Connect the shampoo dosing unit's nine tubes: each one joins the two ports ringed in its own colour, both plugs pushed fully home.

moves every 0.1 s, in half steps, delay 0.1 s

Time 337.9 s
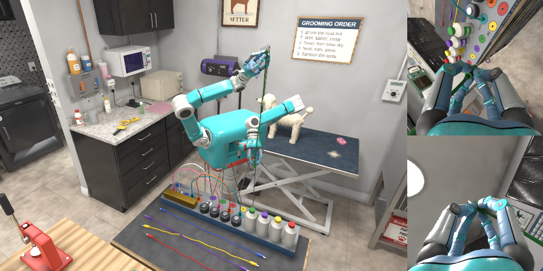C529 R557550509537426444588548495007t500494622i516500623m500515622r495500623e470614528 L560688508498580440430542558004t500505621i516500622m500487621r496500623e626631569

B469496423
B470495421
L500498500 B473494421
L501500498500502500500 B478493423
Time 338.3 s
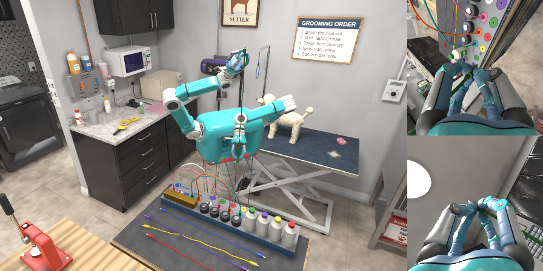C529 R537550521528426439586548481007t500494622i516500623m500515622r495500623e455614553 L541688519489580441440542568004t500505621i516500622m500487621r496500623e615631570

L499500497 B484492432
L502498497500500500500m501530477 B490492449
Lm501530477
R505498496 Lm501530477
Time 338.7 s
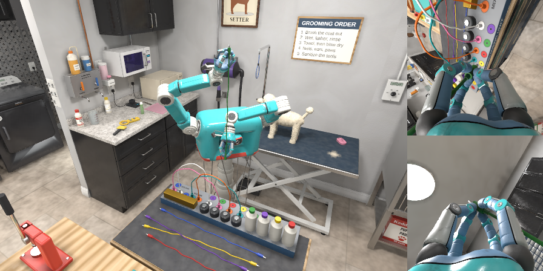C529 R525550526520426436583548471007t500494622i516500623m500515622r495500623e447614568 L528688525482580443449542575004t500505621i516500622m500487621r496500623e608631565

R506498494 L504500498m501530477
Lm501530477
Li467501475m501530477
Li467501475m501530477
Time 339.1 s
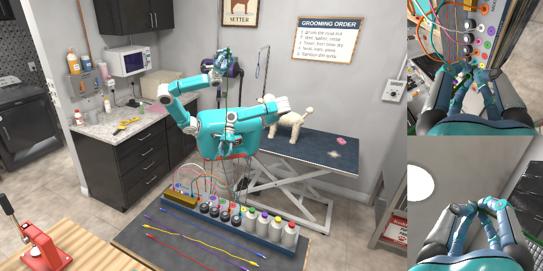C529 R525550526520426436583548470007t500494622i516500623m500515622r495500623e447614568 L528688524482580443450542575004t500505621i516500622m500487621r496500623e608631565

Li467501475m501530477
Li467501475m501530477
R501498503500498500500 Li467501475m501530477
Li467501475m501530477
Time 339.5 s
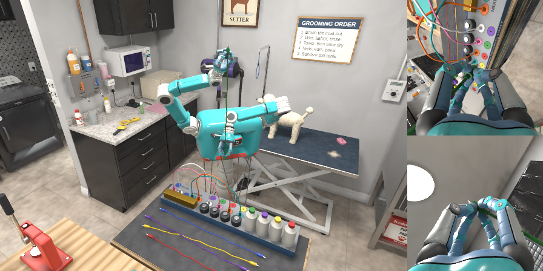C529 R525550525520426436583548471007t500494622i516500623m500515622r495500623e447614568 L528688524482580443450542575004t500505621i516500622m500487621r496500623e608631565

R498496503500502500500 Li467501475m501530477 B500500500
Lt500472475i461501464m501537466r538500456
L500496500t500471473i459501461m501538463r539500452
R501498503 L501494503i459501460m501538462
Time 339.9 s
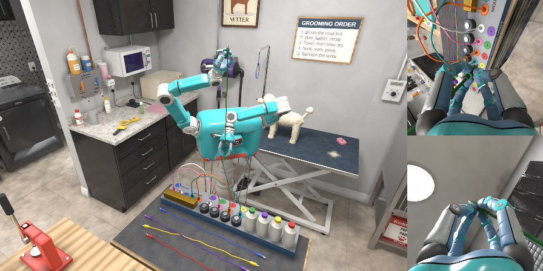C529 R525550525519426435583548470007t500494622i516500623m500515622r495500623e447614568 L528688524482580443450542576004t500505621i516500622m500488621r496500623e608631565

Li459501461m501538463
L499496502i460501461m501538463r539500452
Li460501461m501538463
Li460501461m501538463
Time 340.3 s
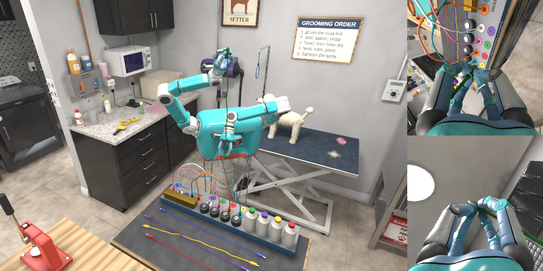C529 R525550525519426435583548470007t500494622i516500623m500515622r495500623e447614568 L528687524482580443450542575003t500504621i516500622m500488621r496500623e608631565

R497504501503498499500 L503500499i460501461m501538463
R494516498510494499500e486512488 L508504496500502500500i460501461m501538463
R488532497518490498500e478518486 L511506491i460501461m501538463
R481548492527488496500 L512506489501502498500i460501461m501538463
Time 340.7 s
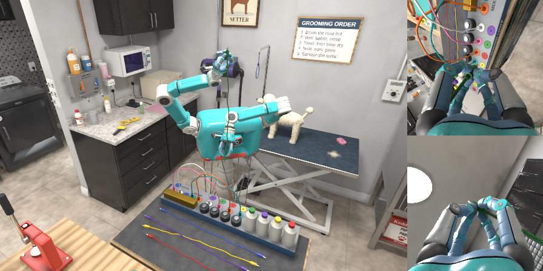C529 R524554524522431431584549478007t500494622i516500623m500515622r495500623e444616566 L529689523481580443450542576003t500504621i516500622m500488621r496500623e610632564

R478562490534486496500 L515510488503504499500i460501461m501538463
R478572490542486491500 L520514484503504499500i460501461m501538463
R479576488544488488500t500508495i486500493m500487493r515500491 L524516478502504497500i460501461m501538463
R482576488546492485500t500510494i484500492m500485492r517500489 L525518476502506497500i460501461m501538463
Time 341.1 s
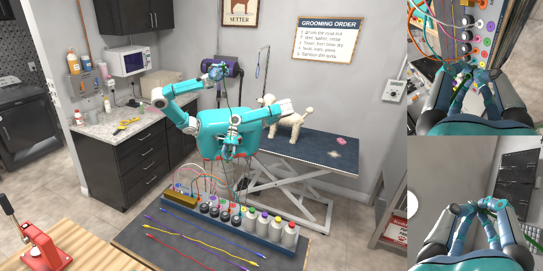C529 R519571521526452416588547501007t500494622i516500623m500514622r495500623e437620567 L534692519481582445453541578003t500504621i516500622m500488621r496500623e614635562

R482576488545496482500t500508495i486500493m500487493r515500491e486506507 L527520477503506499500i460501461m501538463
R485576490545498479500t500510494i484500491m500485492r517500489e491504506 L531520475503506499500i460501461m501538463
R487574491543502475500t500511493i482500490m500484490r518500487e496504499 L532522473504508498500i460501461m501538463
R488572490539506473500i481500490m500483490r519500487e503502495 L530522472504508498500i460501461m501538463
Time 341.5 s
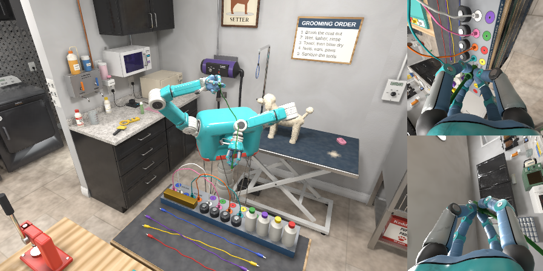C529 R515589518522479405595528515006t500495622i516500622m500514622r495500623e435621568 L540697513479583449458540582003t500504621i516500622m500488621r496500623e620640560

R491574489538508472500t500507496i487500494m500488495r514500492e507500493 L530524472504506498500i460501461m501538463
R494574491537510469500m500489495 L532524473504506498500i460501461m501538463
R494572494534514467500 L532522473504506498500i460501461m501538463
R496572492530516465500r514500491 L530522472504506498500i460501461m501538463
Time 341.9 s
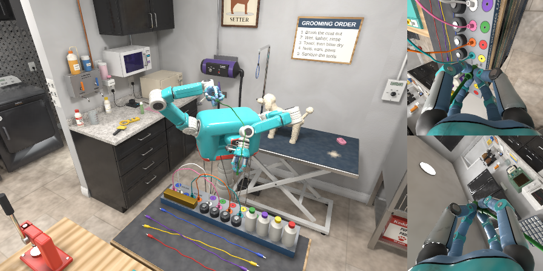C529 R513606516512502401599501512007t500494622i516500623m500514622r494500623e437621565 L547703507478585452463538585003t500504621i516500622m500488621r496500623e625645558

R498572492529516464500 L530522472504506498500i460501461m501538463
R500570493527516463500e515494491 L532522473504508498500i460501461m501538463
R502570494525518462500e517492492 L532522473501508498500i460501461m501538463
R504570498521520461500e520498484 L532522473501506498500i460501461m501538463
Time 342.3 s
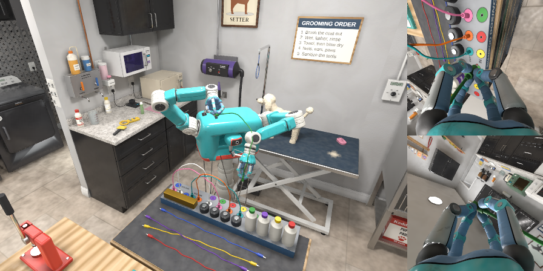C529 R513623514502520402596472497007t500494622i516500623m500514622r495500623e440620562 L554709500476586456468536588003t500504621i516500622m500488621r496500623e630650557

R505572496519520460500e523504477 L532524473504506498500i460501461m502538463
R507572493519520460500e522508474 L530524472504506498500i460502461m502538463
R508572496518522459500e522508474 L530522472504506498500i460502461m502538463
R508570498516522458500 L529522474504508498500i460502461m502538463
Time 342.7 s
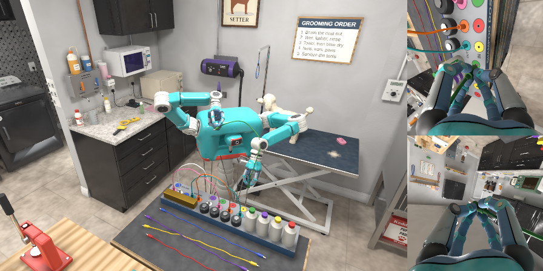C529 R515640513495534406581446477007t500494622i516500623m500514622r495500623e445622557 L561715494476588459473534590003t500504621i516500622m500488621r496500623e633656555

R511572498514520457500 L529522474504508498500i460502461m502538463
R511574498514520457500 L526524472504506498500i460502461m502538463
R513574499513522458500 L523524472504506498500i460502461m502538463
R514574500511522457500 L523522472501506498500i460502461m502538463
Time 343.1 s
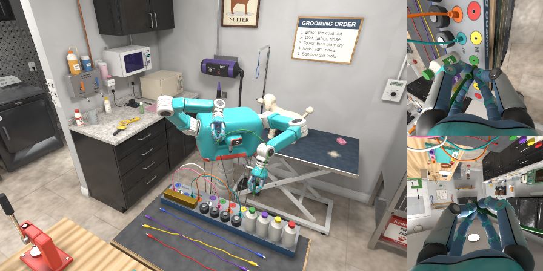C529 R517657512493545411555427459007t500494622i516500623m500514622r495500623e450626550 L567721487475590463478532592003t500504621i516500622m500488621r496500623e635662554

R516576498511522457500e518522469 L520522473501506498500i460502461m502538463
R514578500511520457500e518524469 L509520475i460502461m502538463
R513582499510520456500e516532465 L502520475503504499500i460502461m502538463
R513584499510522456500 L501518477503504499500i460502461m502538463
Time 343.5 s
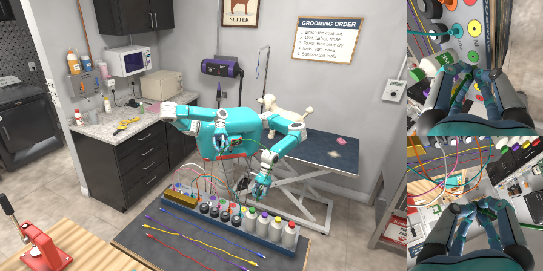C529 R521675511495554416522418447007t500494622i516500623m500514622r495500623e454631542 L569726481474590465482531593003t500504621i516500622m500488621r496500623e633667552

R514586497512522456500 L500518478501502498500i460502461m502538463
R514588497512520456500 L496514481501502498500i460502461m502538463
R511592498512520456500 L491512485i460502461m502538463
R511594495513522458500e505562463 L490510486i460502461m502538463
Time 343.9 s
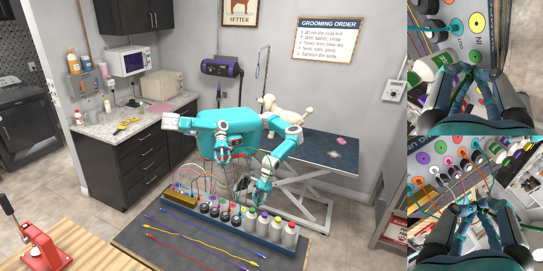C529 R524696510502562421485422439007t500494622i516500623m500514622r495500623e456644533 L569730477474591467484529594003t500504621i516500622m500488621r496500623e628672550

R511594491513520458500e499574466 L493508488i460502461m502538463
R507596486512520460500e488588468 L494506491500502500500i460502461m502538463
R499592483511518464500 L493504493i460502461m502538463
R495578478510514471500 L493502496i460502461m502538463
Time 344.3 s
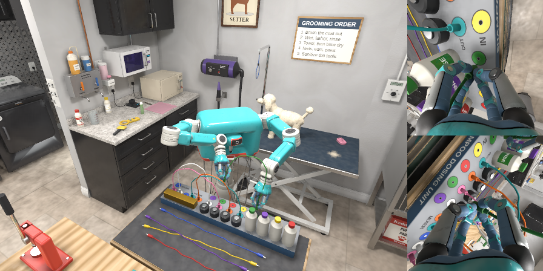C529 R525718507509567427455437437007t500494622i516500623m500514622r495500623e454661526 L567732474474591468485529594003t500504621i516500622m500488621r496500623e624674549

R492564476508510477500 L495500497i460502461m502538463
R489550476507508483500 Li460502461m502538463
R488536478505506489500e479526503 L499498502i460502461m502538463
R490522482503504492500e488514504 Li460502461m502538463
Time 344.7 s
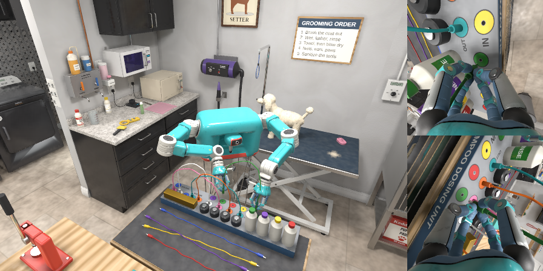C529 R523731501514570429442448437007t500494622i516500623m500514622r495500623e448671526 L566733473474591468485529594003t500504621i516500622m500488621r496500623e623675549

R492512490 Li460502461m502538463
R497504498 Li460502461m502538463
Li460502461m502538463
Li460502461m502538463
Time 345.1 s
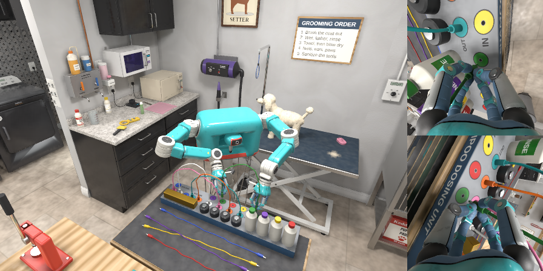C529 R523733499514570430441449437007t500494622i516500623m500514622r495500623e447673527 L566733473474591468485529594003t500504621i516500622m500488621r496500623e623675549

Li460502461m502538463
Li460502461m502538463
Li460502461m502538463
Li460502461m502538463
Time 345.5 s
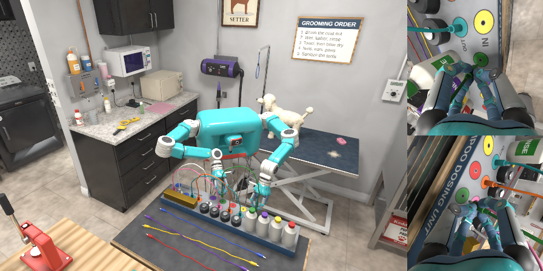C529 R523733499514570430441449437007t500494622i516500623m500514622r495500623e447673527 L567733473474591468485529594003t500504621i516500622m500488621r496500623e623675549

Li460502461m502538463
Li460502461m502538463
Li460502461m502538463
R502502501503502499500 L499502502499500497500i460502461m502538463
R504514501506502502500 L494514501501500496500i460502461m502538463
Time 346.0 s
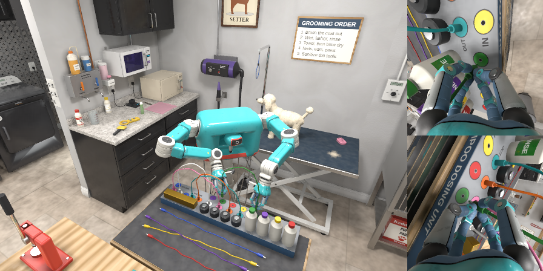C529 R523733499514570430441449437007t500494622i516500623m500514622r495500623e447673526 L567733473474591468485529594003t500504621i516500622m500488621r496500623e623675549

R507520500508500503500 L493520503502500494500i460502461m502538463
R504518501 L497518501501500496500i460502461m502538463
R500512500502500501500 L498512499i460502461m502538463
R498508499 L500508500i460502461m503538463
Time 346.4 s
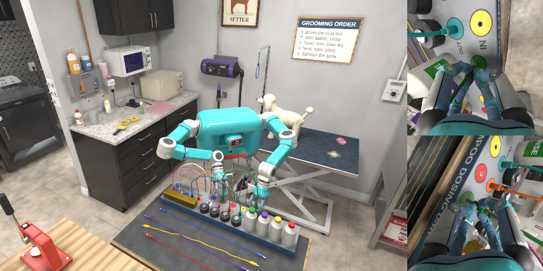C529 R524737499513573433441451435007t500494622i516500623m500514622r495500623e449675526 L566737473477592468486529595003t500504621i516500622m500488621r496500623e620677548

R498504499 L500504500i460502461m503538463
R499502502 L501504498i460503461m503538463
R499502502 L500504500i460503461m503538463
R499504502 L500508500i460503461m503538463
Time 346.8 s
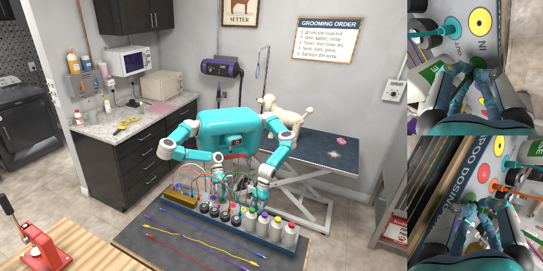C529 R523739499513573433441451435007t500494622i516500623m500514622r495500623e449676525 L566739473477592468486529595003t500504621i516500622m500488621r496500623e620678548

R500506500 L500508500i460503461m503538463
Rt500509495i485500492m500486493r516500490 Li460503461m503538462
Rt500510493i483500490m500484491r517500488 L500506500i460503461m503538462
Rt500512493i481500490m500483490r519500487 Li460503461m503538462
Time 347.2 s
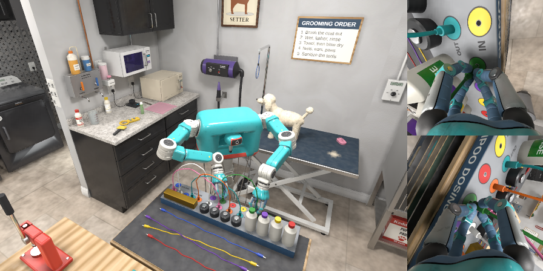C529 R524739499513573433441451436007t500494622i516500623m500514622r495500623e449677525 L566739473477592468486530594003t500504621i516500622m500488621r496500623e620678548

Li460503461m503538462
Li460503461m503538462
Li460503461m503538462
Li460503461m503538462
Li460503461m503538462
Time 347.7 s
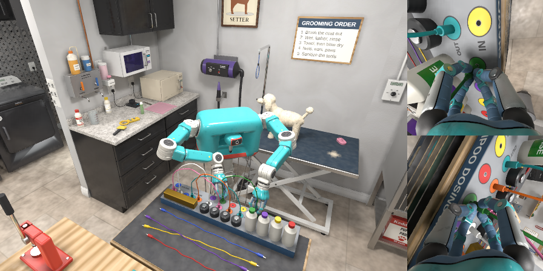C529 R524739499513573433441451436006t500495622i516500622m500514622r495500623e449677525 L566739473477592468486530594003t500504621i516500621m500488621r496500623e620678548

L500508500i460503461m503538462
L500510500i460503461m503538462
L500514500i460503461m503538462
L500518500501500498500i460503461m503538462
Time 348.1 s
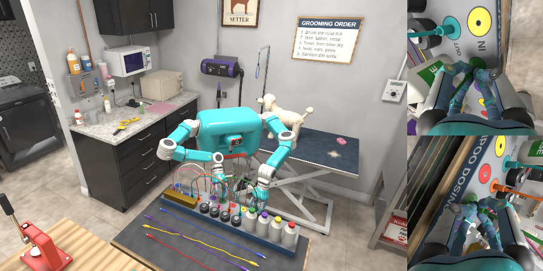C529 R524739499513573433441451436006t500495622i516500622m500514622r495500623e449677525 L566739473477592467486530594003t500504621i516500621m500488621r496500623e620678548

Ri481500490 L500518500i460503462m503538463
Li460503462m503538463
Li460503462m503538463
Li460503462m503538463
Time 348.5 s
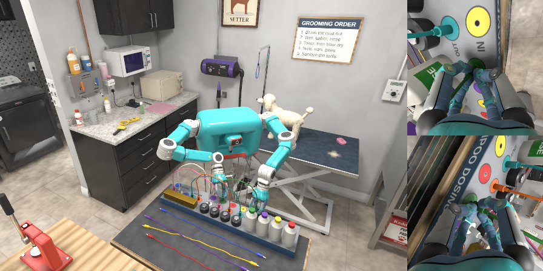C529 R523739499513573433441451436006t500495622i516500622m500514622r495500623e449677525 L566740473477592468486530594003t500504621i516500621m500488621r496500623e620679548

Li460503462m503538463
R500504500 L500510500i460503462m503538463
R500510500m500484491 L499508502i460503462m503538463
R499514502 L499506502i460503462m503538463
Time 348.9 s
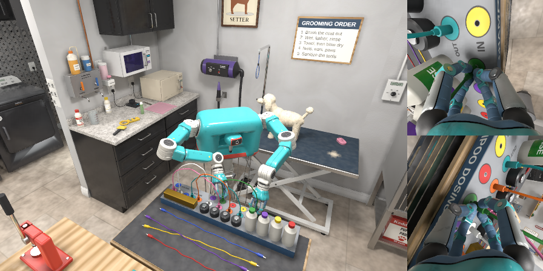C529 R524739499513573432441451436006t500495622i516500622m500514622r495500623e449677525 L566740473477592468486530594003t500504621i516500621m500488621r496500623e620679548

R499514502 L500508500i460503462m503538463
Li460503462m503538463
R500504500 L500506500i460503462m503538463
R498502499 L500502500i460503462m503538463
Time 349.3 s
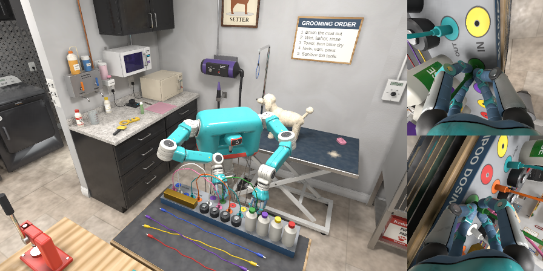C529 R524740499513573432441451436006t500495622i516500622m500514622r495500623e449678525 L566740473477592468486530594003t500504621i516500621m500488621r496500623e620679548

Li460503462m503538463
Li460503462m503538463
R499502502 Li460503462m503538463
Li460503462m503538463
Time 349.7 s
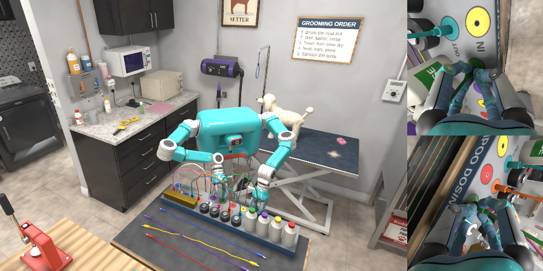C529 R524740499513573433441451436006t500495622i516500622m500514622r495500623e449678525 L566740473478592468486530595003t500504621i516500621m500488621r496500623e620679548

Rt500507496i488500494m500490495r512500493 Lt500481485i471502480m502527480r529500474
Rt500501499i498500499m500498499r502500499 Lt500496498i494501498m501506498r506500497
Rt500499500i501500500m500501500r499500500 Lt500501500i501500500m500499500r499500500
Rt500498500i502500500m500502500r498500500 Lt500502500i502500500m500498500r498500500
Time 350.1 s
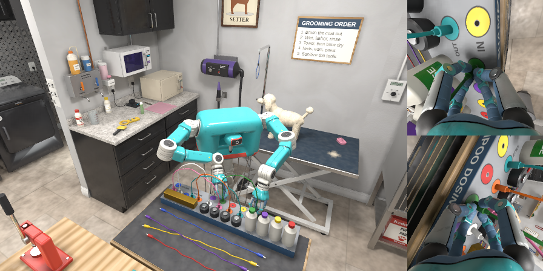C529 R523740499513573433441451436009t500493623i518500623m500515622r493500624e449678525 L566740473478592468486530594007t500506622i518500622m500486622r494500624e620679548

Rt500497500i503500500m500503500r497500499 Lt500503499i502500499m500497499r498500499
Rt500492500i505500500m500506500r492500499 Lt500507500i505500500m500494500r493500499
Rt500489500i509500499m500511500r488500499 Lt500510501i509500501m500490501r487500500
Rt500490500i507500500m500509501r489500500 Lt500510501i509500501m500490501r488500500
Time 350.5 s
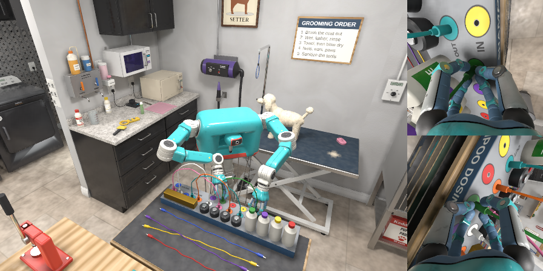C529 R523741499513573433441451435022t500486623i523500623m500521622r487500622e449678525 L566741473478592468486529595019t500513622i522500622m500481622r488500623e619679548

Ri503500501m500504501 Lt500507501i504500501m500496501
Rt500496501i498500501m500498501 Li498500500m500502500
Ri496500500m500496500 Li495500500
Rt500498501m500497500r499500501 Lt500501500i494500500m500503500
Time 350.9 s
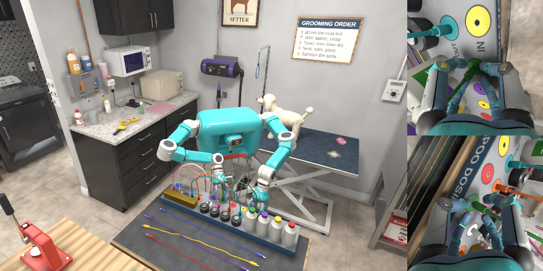C529 R523741499513573433441451435029t500482622i525500623m500524623r481500622e449678525 L566741473478592468486529595029t500520623i525500623m500478623r480500623e619679548

Rt500503499i493500497m500494497r506500498
Rt500507497i487500495m500488495r513500495 Lm500501501
R500498500502500501500t500498501i498500501m500499501r498500501
R502494501504500501500i502500502r494500502 L499494502
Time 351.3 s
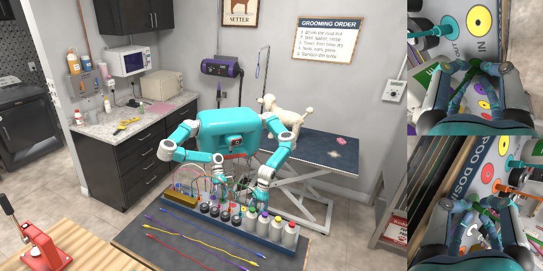C529 R524741499512574434442451435018t500485621i518500621m500517621r488500620e449677525 L566741473478592468486529595028t500521623i521500623m500479623r479500623e619679548

R500490500511500502500m500505503e502478501 L499490504
R499480497524500504500e499464504 L499484504501500503500
R501474498533500505500m500501500 L501478503502500504500
R504474498534500506500 L499478504
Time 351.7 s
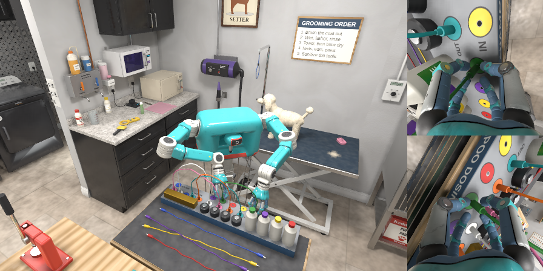C529 R524738499510584446443461428028t500480623i521500623m500521624r480500623e449671526 L566738473476592469486528595028t500521623i521500623m500479623r479500623e620678548

R501478498526500505500 L498480503
R502486501513500502500
R501494503504500501500
hold
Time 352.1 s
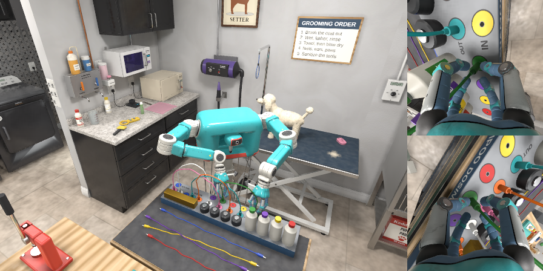C529 R524735499509590457443469424028t500480623i521500623m500521623r479500623e449669526 L566736473476592469486528595028t500521623i521500623m500479623r479500623e620677548

hold
Rt500505500i495500500m500495500r505500500 Lt500496500i495500500m500506500r505500500
L498496503
R500496500t500505500i495500500m500495500r505500500 Lt500496500i495500500m500506500
Rt500505500i495500500m500494500r505500500 L497496501t500496500i495500500m500506499r505500500
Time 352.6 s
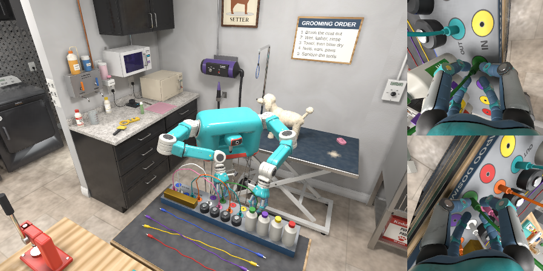C529 R524735499509590457443469424020t500484623i517500623m500518623r483500623e450669526 L565736473476592469486528595021t500517623i517500623m500484624r483500623e620677548

Rt500505500i495500500m500494500r505500500 Lt500496500i495500500m500506499r505500500
Rt500505500i495500500m500494500r505500500 Lt500496500i495500500m500506500r505500500
Rt500505500i494500500m500498500r505500500 Lt500496500i495500500m500505500r505500500
Rt500505500i494500500m500500499r506500500 Lt500496500i499500500m500499500r505500500
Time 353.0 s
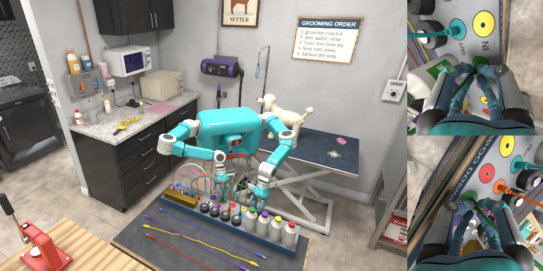C529 R524735498509590457443469424010t500489623i513500624m500512624r488500623e450669526 L565736473476592469486528595011t500513623i513500624m500489624r488500623e620677548

Rt500505500i499500499r506500500 Lt500496500m500499499r505500500
Rt500500499r506500500 L501498503t500495500r506500500
Rt500504497i492500496m500493497r506500496 Lt500495500r506500499
Rt500507496i487500495m500488495r509500494 Lt500495500r501500499
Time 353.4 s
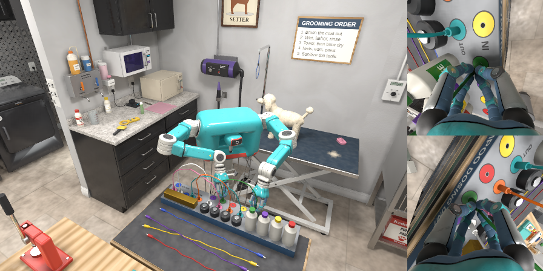C529 R524735498509590457443469424009t500492624i512500624m500514624r492500625e450669526 L565736473476592469486528595007t500508623i513500624m500488623r492500624e620677548

Rr509500494
Rt500507497i487500494m500489495r510500495 Lt500494496i489500495m500509496r512500494
Ri486500493m500488494r511500494 Lt500494495i488500494m500510495
Rt500508496i485500492m500486493r512500493 Lt500493495i487500494m500512494r515500493
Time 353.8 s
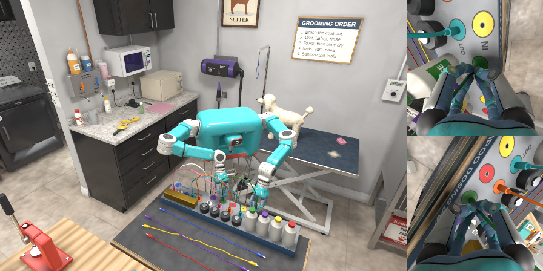C529 R524735498509590457443469424004t500494623i510500624m500512623r493500623e450669526 L565736473476592469486528595004t500506623i511500623m500488623r493500624e620677548

Rt500508495i484500491m500485492r513500492 Lt500492495i487500493m500512494r515500492
Rt500509495i482500490m500484491r515500491 L499498502t500491495i486500492m500513493r516500491
Rt500510494i481500489m500482490r516500490 Li485500492m500514493r517500490
Rt500510494i480500488m500481489r517500489 Lt500490495i484500491m500515492r518500489
